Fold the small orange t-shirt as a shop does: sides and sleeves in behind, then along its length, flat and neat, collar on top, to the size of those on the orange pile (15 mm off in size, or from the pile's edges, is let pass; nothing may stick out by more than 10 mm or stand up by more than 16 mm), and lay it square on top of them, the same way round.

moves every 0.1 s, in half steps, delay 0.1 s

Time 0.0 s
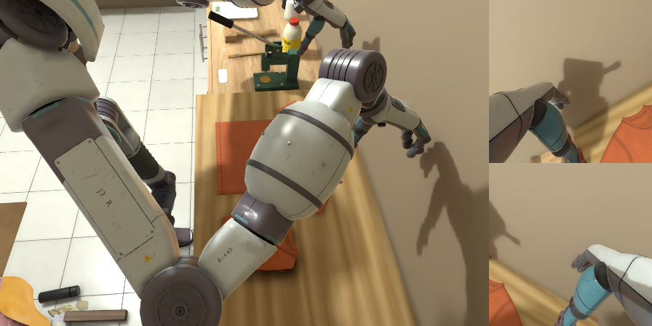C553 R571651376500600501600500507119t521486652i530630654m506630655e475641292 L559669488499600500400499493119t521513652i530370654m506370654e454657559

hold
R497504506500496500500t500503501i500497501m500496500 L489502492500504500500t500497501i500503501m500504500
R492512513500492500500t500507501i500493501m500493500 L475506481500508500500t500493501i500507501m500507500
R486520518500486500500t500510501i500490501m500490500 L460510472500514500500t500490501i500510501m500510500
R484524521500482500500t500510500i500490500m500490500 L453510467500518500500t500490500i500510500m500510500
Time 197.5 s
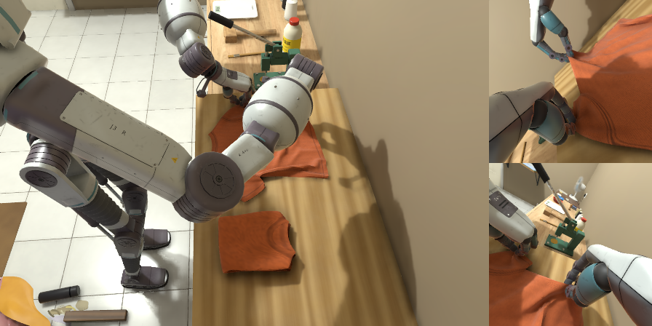C553 R537708469500600500519500598000t521553651i531568654m506566653e479645345 L492726492504597524401507488000t522447650i529432653m506431652e420635576

L498506500t503481492i500515494m500505498
L498504500
Lt504484493
Li499514494m500504499
hold
Li498515494
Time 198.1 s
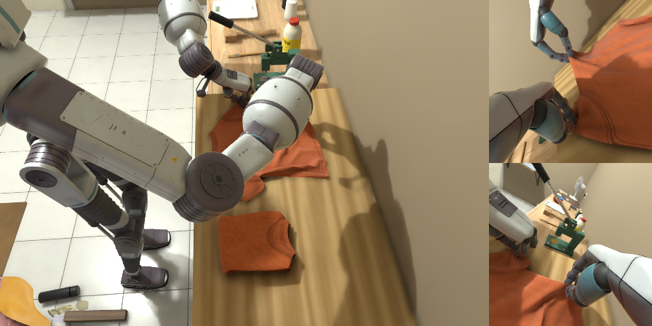C553 R537708470500600500519500598000t521553651i531568654m506566653e479645345 L492726492504597524401507488000t520442649i531433653m506434652e420635576

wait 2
L500506502t505483493
hold
L500504502i499516494m501504499
R502504502 L500496502
R502508502 L500488502500502500500t505482492
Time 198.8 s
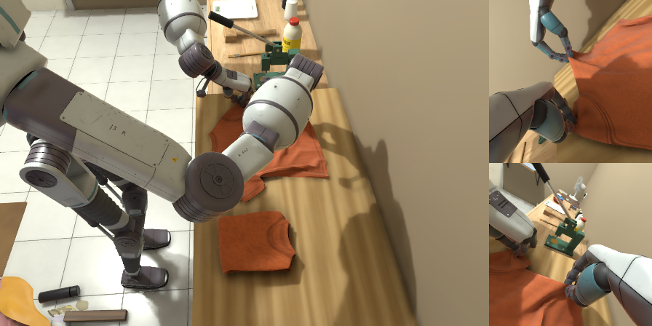C553 R537708469500600500519500598000t521553651i531568654m506566653e479645345 L492726492504597524401507488000t519442649i530433653m506435652e420635576

R499510504500498500500 L500480498498502500500t505484493i500516493
R499510504502498498500 L501474496498502502500t504490496i500511495m500502499
R500510502502498498500 L499472494498504502500t504491497i500511496
R500508500502498500500 L500472490496504501500t504487495i499513495m500503499
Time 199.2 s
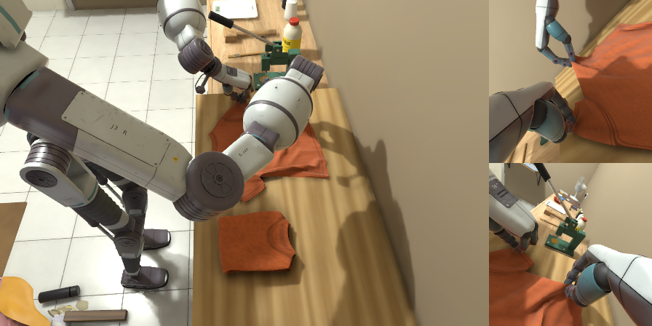C553 R537709470500600500518500598000t521553651i531568654m506566653e479646346 L492722491504597523401506489000t520443650i530433654m506434652e419634577

R500504500502498500500 L501482492t504484493i499515494m500505498
Lt505480491i499517492m500506497
Li499518492
Lt505481492i499517493
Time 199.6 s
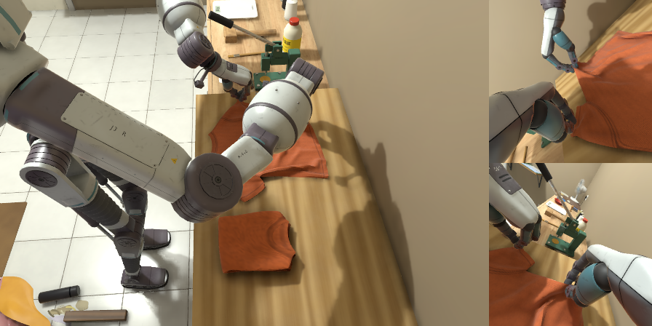C553 R537710470500600501517499599000t521553651i531568654m506566653e479647346 L492718490503598521401505491000t519443650i530433654m506435653e419632578

Lt504489495i500512495m500503499
Lt503495497i501508497m500501500
L502500500t502499498i501504498m500498500
L504500501498498500500t501511501i501493500m499490501
L506502501494494499500t500524503i500482502m499487501
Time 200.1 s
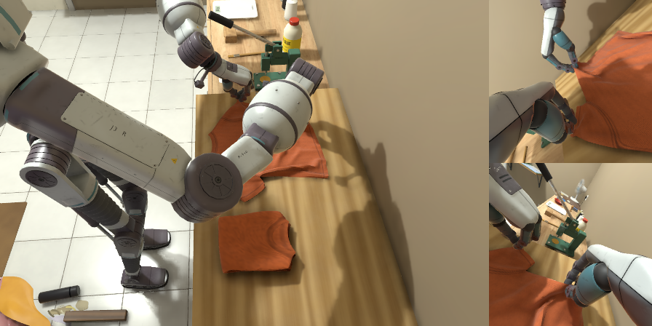C553 R537710470500600501517499599000t521553651i531568654m506566653e479647346 L492718490503598521401505491000t520444649i531434654m505434653e419632578

L506504501494494499500t500526503i500481502m500483502
L508506501494492499500t500517502
L508508501492492500500t501506501i499496500
L506512503492492500500
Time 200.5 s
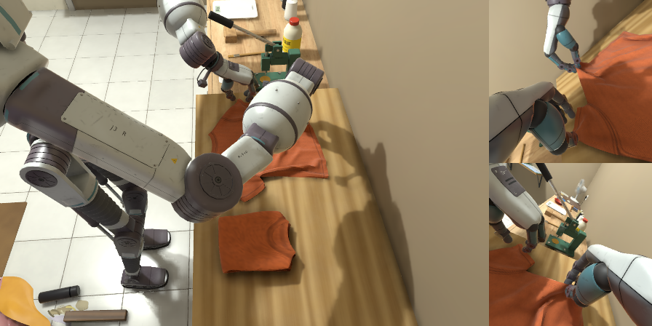C553 R537710470500600501517499599000t521553651i531568654m506566653e479647346 L494719490503598517401506486033t520469652i531415655m505416655e419633578

L504516503492492499500
L504518501492492499500
L502516500492492499500t500499500
L502514502494494499500i500501499
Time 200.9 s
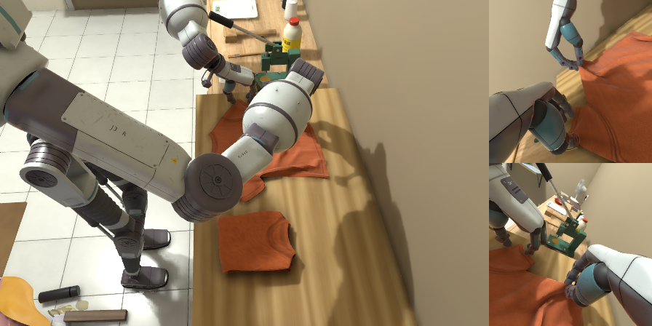C553 R537711470500600501517499599000t521553651i531568654m506566653e479647346 L495722490503599511402505480036t521470653i530414655m505415655e417634578

L500516502496496499500t501499500i499501499m501501499
L500512500496498499500
hold
hold
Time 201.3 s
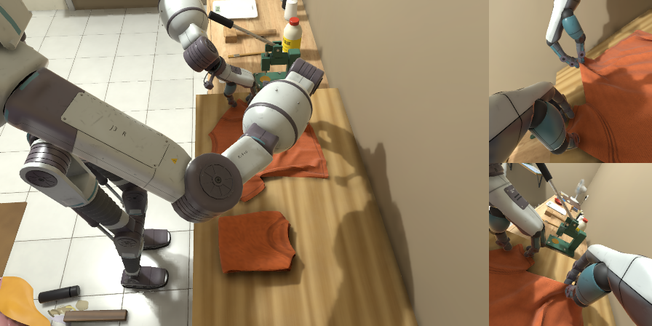C553 R537711470500600501517499599000t521553651i531568654m506566653e479647346 L495725490503600507403504476034t521469653i530415654m506415654e416635577

hold
L500504500
L500508500500498500500
L500510500
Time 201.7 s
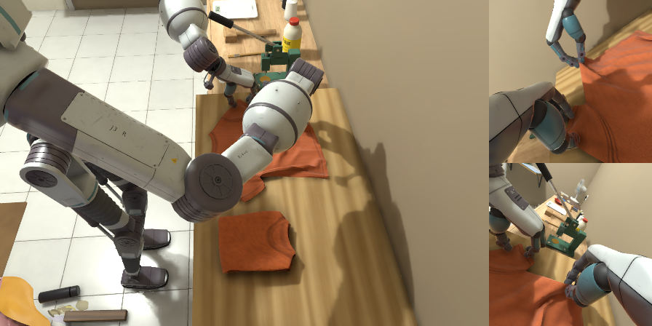C553 R537710470500600501517499599000t521553651i531568654m506566653e479647346 L495725490503600507403505476034t521469653i529415654m506416654e416635578

L500510500
Lt501496499i500503499
Lt501492499i500505499m500502500
Lt502491499i500506499
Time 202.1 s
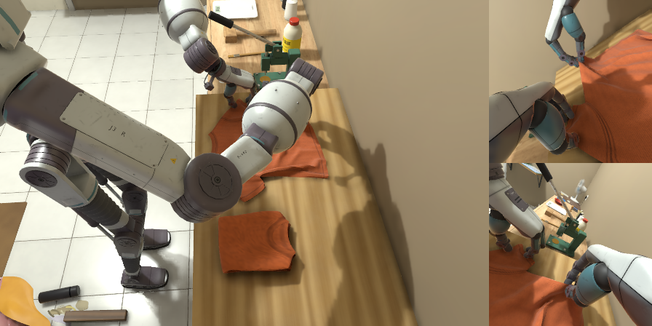C553 R537711470500600501517499599000t521553651i531568654m506566653e479647346 L495726490502600507403504476031t520468652i529417654m506416654e416636577

L501506504
Lm500502500
Lt501499500
Lt500501501i500499501m500501500
L502506500t500505502i500496502m500499501
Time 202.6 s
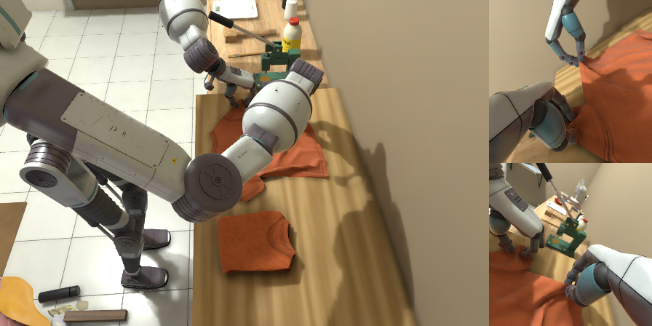C553 R537711470500600501517499599000t521553651i531568654m506566653e479647346 L495726490503600507403504476021t522461652i529422653m506419654e416636577

Lt500503501i500497501
L500508502t500498500i500502500m500502500
Lt501493499i500506499m500504499
Lt501490498i500508498m500505498
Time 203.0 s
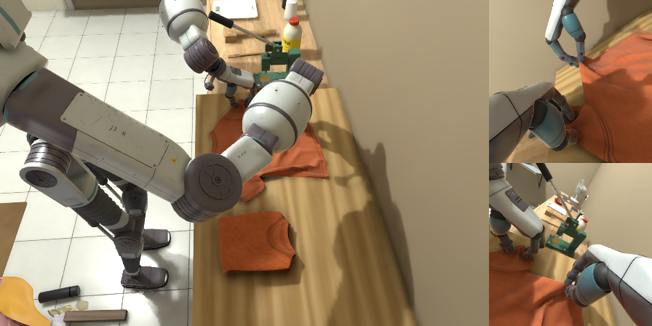C553 R537711470500600501517499599000t521553651i531568654m506566653e479647346 L495726490503600507403504476022t521462652i529419654m506418655e416636577

L502506502t502483495i500511497m500507498
Li500509497
L500504502t502486495i500509497m500506498
L500506502t501488496m500504499
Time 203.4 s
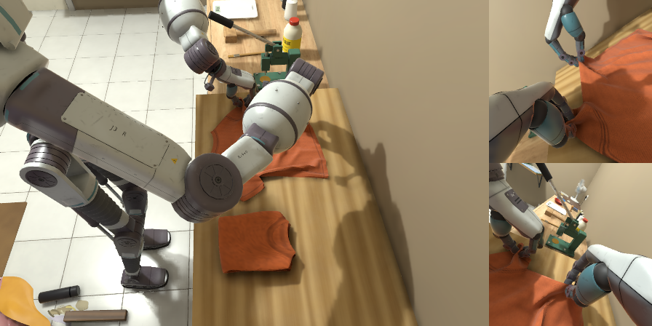C553 R537711470500600501517499599000t521553651i531568654m506566653e479647346 L495726490503600507403504475002t522450650i529429652m506426652e416636577

Lt501490497i500507498
Lt501492498i500506499m500502500
L500508502t500495499i500505499
Lt500498500i500503500
Lt500497499m500502500
hold
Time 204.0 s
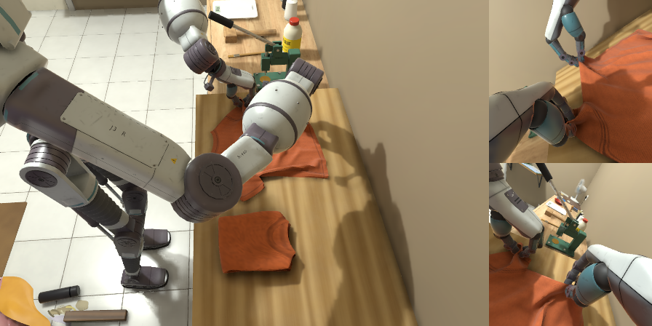C553 R537710470500600501517499599000t521553651i531568654m506566653e479647346 L495726490503600507403505475001t522450651i530429653m506427653e416636577

L500508502t501490497i500507498m500504499
Lt501487496i500509497m500505499
Lt502480492i500513495m500507497
L500506500t502478491i499515494m501507497
Lt502478491i499516494m501507497
hold
L500508502t503477491m500507497
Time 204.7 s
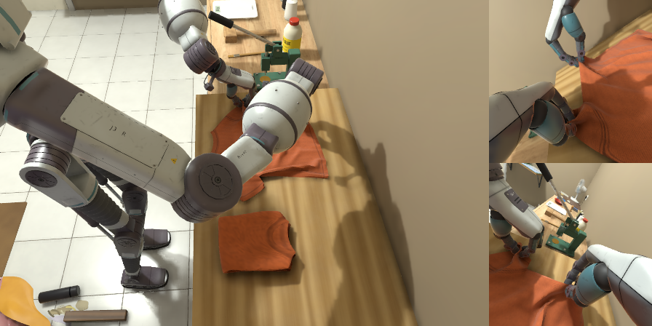C553 R537711470500600501517499599000t521553651i531568654m506566653e479647346 L495726490503600507403505475000t522450651i529429653m506430653e416636577

hold
L500506502i500517493m500508497
Lt503477490i500518493
hold
Lt502476490
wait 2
Lm501508497
L500508502i499519493
Lm501508496
L500504502m501508496
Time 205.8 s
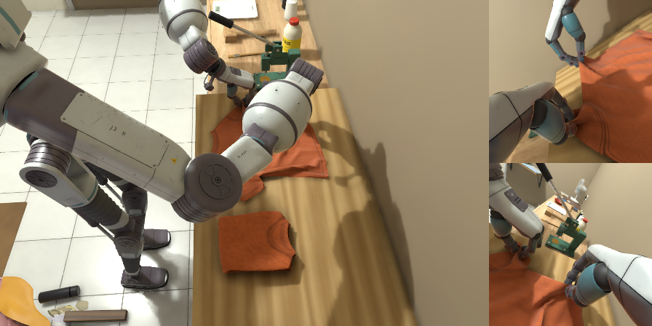C553 R537710470500600501517499599000t521553651i531568654m506566653e479647346 L495726490503600507403505476000t522450652i529430654m506431654e416636577

R500502498 L500496502500502502500t503475489
R500504498 L500488500500504502500
R501504496502498500500 L500478498500506500500m500508496
R501504496 L499474494500506500500
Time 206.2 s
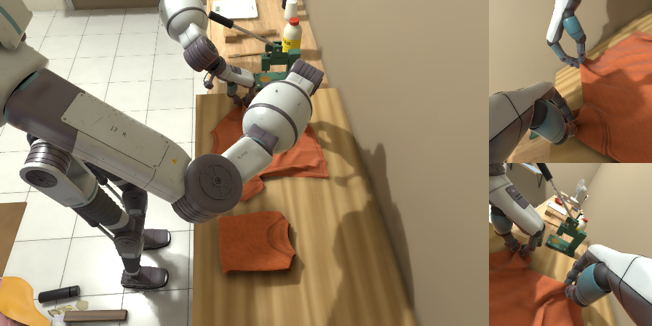C553 R537711470500600501517499599000t521553651i531568654m506566653e479647346 L495725490503600507403504477000t522450652i528430654m506432654e416635578

R501504494502498500500 L500474490500504500500
R499506494502496498500 L500472488500504502500
R500506492504496499500 L499470486498506502500
R501504492504496501500 L499470482498508502500i501519492
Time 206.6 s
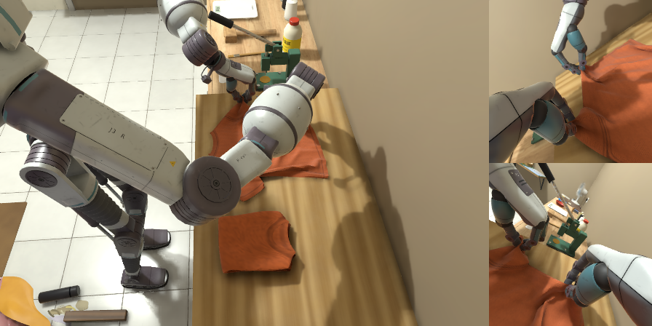C553 R538712469501600503514496599000t521553651i531568654m506566653e478647345 L495718487503600506402504481000t522450652i528430654m506432653e416633579

R501504492504496501500 L498472477500508502500e514490499
R499504494504496501500 L499472473500506502500e519492495
R499504494504496501500 L500472469500506502500t502474489
R501500494506496499500 L501472464498508500500
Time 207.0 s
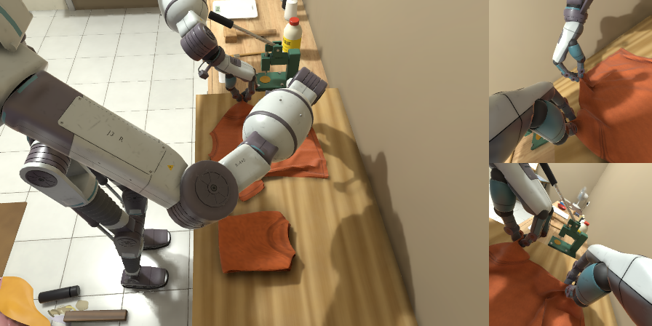C553 R538712467500600506511494599000t521553651i531568654m506566653e477648343 L495712482502600506401503486000t524450652i531430654m506432653e418631578

R501500494506494499500 L499474459498508502500
R501502492504494501500 L498478457500508502500i498519492
R502504490504494501500 L499480453500508502500
R502504490506494499500 L499484451498508502500e533510478
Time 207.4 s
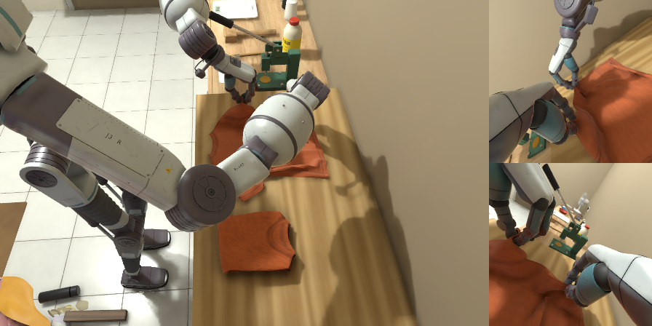C553 R538712466500599510507490599000t521553651i531568654m506566653e476649342 L495706473502600505400502492000t524449652i531430654m506433653e423633576

R502504488506494499500 L499488451498508500500e533510478
R500504488506494501500 L499490449498508500500e531514473
R503504486504494501500 L499496449500508502500e530518471
R503504486504494499500 L499500449500508502500e530518469
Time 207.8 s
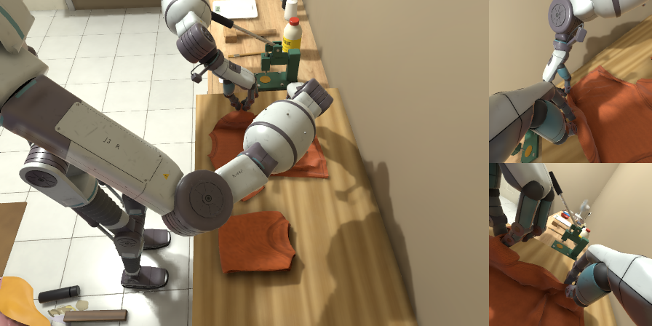C553 R538713464500599515502485599000t521553651i531568654m506566653e474651340 L495703462502600503400502498000t524449652i530430654m506433653e430635571

R502506488506494499500 L499506451498508502500e528518471
R500508488506496501500 L499510453498508500500e524518472
R501508486506496501500 L498512455498508500500
R503504486504494499500 L499514459498508500500
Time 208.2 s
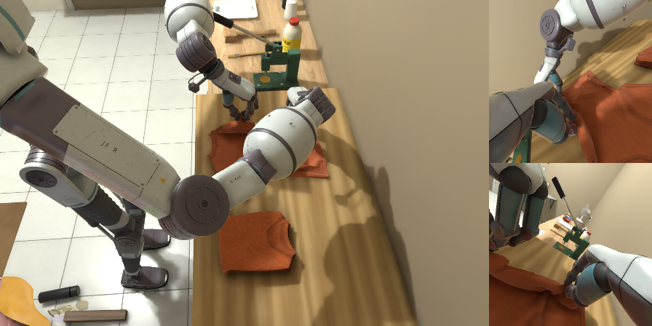C553 R539714461500598518499482598000t521553651i531568654m506566653e472653339 L494705453501600503400501504000t524449652i530430654m506433653e436639564

R501508486504494501500 L497520463498508502500
R502508488504496501500 L498522467498508502500
R502508488504496501500 L499524471500506500500
R500510488504496501500 L499526475500506500500
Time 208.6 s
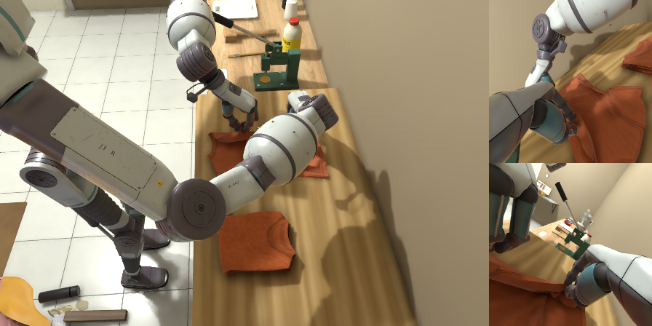C553 R539715458499598522495478597000t521553651i531568654m506566653e471654338 L494709444501600502401500510000t524449652i530430654m506433653e439643559

R502510488504496499500 L498526477498506502500
R502508488504496499500 L501524484498506502500e506504491
R502508490502496500500 L500524488498506500500
R501510492 L500524490498506500500
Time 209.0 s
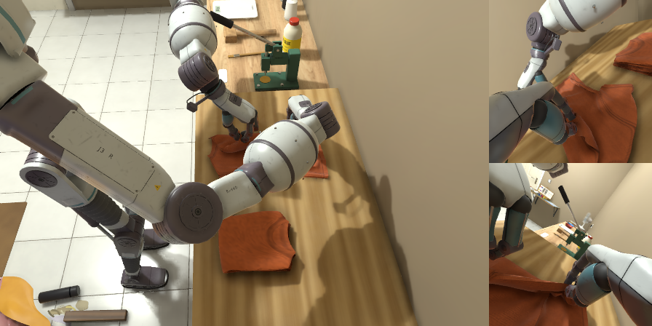C553 R539717456499597525492475597000t521553651i531568654m506566653e469656337 L494714440500600501401500514000t524449652i530429654m506433653e440646555

R501512492502498500500 L497526493498506500500
R501510492 L499522496
R499508494 L498520498500504502500
R501504496 L500514498500504502500
